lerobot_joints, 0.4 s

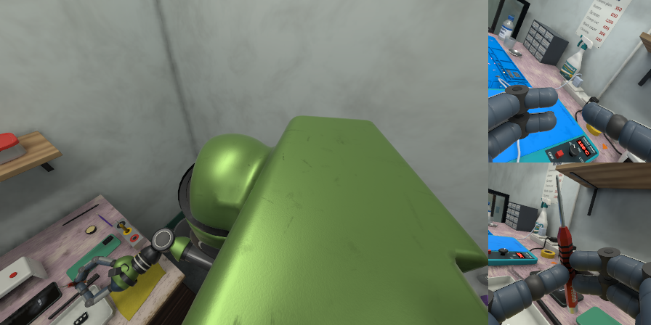R joints 10 -16 123 80 -74 -3, 526 -115 781, 90 41 18, 33 -88 34, 1, tips 0 -9 129, 12 9 131, -12 9 131. L joints 1 -17 136 56 -22 62, 556 234 860, 95 32 -2, 30 -85 43, 20, tips 0 19 130, 12 -18 131, -12 -18 131. Torso joints 440. Base. Head -81 43. Camera 45 -83 1341, 11 -73 -68, -99 -16 0
{"right_j1.pos": 9.9, "right_j2.pos": -15.8, "right_j3.pos": 123.0, "right_j4.pos": 79.9, "right_j5.pos": -73.9, "right_j6.pos": -2.8, "right_grip.pos": 1, "right_thumb_x.pos": 0.0, "right_thumb_y.pos": -9.2, "right_thumb_z.pos": 129.3, "right_index_x.pos": 11.5, "right_index_y.pos": 8.8, "right_index_z.pos": 131.0, "right_middle_x.pos": -11.5, "right_middle_y.pos": 8.8, "right_middle_z.pos": 131.1, "left_j1.pos": 0.5, "left_j2.pos": -17.3, "left_j3.pos": 136.4, "left_j4.pos": 55.6, "left_j5.pos": -22.3, "left_j6.pos": 62.5, "left_grip.pos": 16, "left_thumb_x.pos": 0.0, "left_thumb_y.pos": 19.1, "left_thumb_z.pos": 129.8, "left_index_x.pos": 11.5, "left_index_y.pos": -18.0, "left_index_z.pos": 130.6, "left_middle_x.pos": -11.5, "left_middle_y.pos": -17.8, "left_middle_z.pos": 130.6, "t1.pos": 439.9, "forward.pos": 0.0, "left.pos": 0.0, "turn_left.pos": 0.0, "pan.pos": -81.0, "tilt.pos": 42.6}

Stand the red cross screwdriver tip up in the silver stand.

{"right_j1.pos": 9.8, "right_j2.pos": -15.8, "right_j3.pos": 123.0, "right_j4.pos": 79.8, "right_j5.pos": -73.8, "right_j6.pos": -2.8, "right_grip.pos": 0, "right_thumb_x.pos": 0.0, "right_thumb_y.pos": -5.6, "right_thumb_z.pos": 127.4, "right_index_x.pos": 11.5, "right_index_y.pos": 6.3, "right_index_z.pos": 130.0, "right_middle_x.pos": -11.5, "right_middle_y.pos": 6.1, "right_middle_z.pos": 129.9, "left_j1.pos": 0.6, "left_j2.pos": -17.3, "left_j3.pos": 136.4, "left_j4.pos": 55.8, "left_j5.pos": -22.4, "left_j6.pos": 62.3, "left_grip.pos": 16, "left_thumb_x.pos": 0.0, "left_thumb_y.pos": 19.6, "left_thumb_z.pos": 129.7, "left_index_x.pos": 11.5, "left_index_y.pos": -18.1, "left_index_z.pos": 130.5, "left_middle_x.pos": -11.5, "left_middle_y.pos": -18.0, "left_middle_z.pos": 130.5, "t1.pos": 439.9, "forward.pos": -0.2, "left.pos": 0.3, "turn_left.pos": -2.4, "pan.pos": -81.0, "tilt.pos": 42.6}
